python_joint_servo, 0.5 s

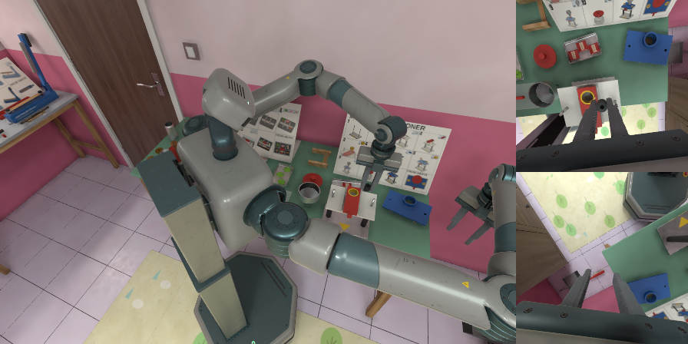R joints 93 64 -89 93 -89 94 -146, 609 -470 198, 0 0 -100, 8 100 0, 49. L joints 106 -8 -98 86 107 -82 127, 509 -176 226, -1 1 -100, 57 -82 -2, 21. Torso joints 702. Base. Camera -127 -495 987, 34 60 -73, 83 -56 -7
right.servo_j([1.629, 1.119, -1.545, 1.629, -1.545, 1.637, -2.552])
right.gripper.move(0.049)
left.servo_j([1.847, -0.139, -1.710, 1.503, 1.859, -1.437, 2.211])
left.gripper.move(0.021)
torso.move(0.702)
base.move(0.000, 0.000, 0.000)

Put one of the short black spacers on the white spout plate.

right.servo_j([1.629, 1.118, -1.545, 1.628, -1.545, 1.637, -2.551])
left.servo_j([1.824, -0.229, -1.710, 1.390, 1.843, -1.435, 2.193])
left.gripper.move(0.000)
